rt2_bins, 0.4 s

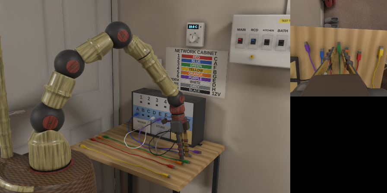R 529 -362 41, 0 -17 -99, -100 -1 0, 22. Camera -710 -880 678, 83 49 -25, 51 -86 1

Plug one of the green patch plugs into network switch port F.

0 128 128 116 128 128 129 217
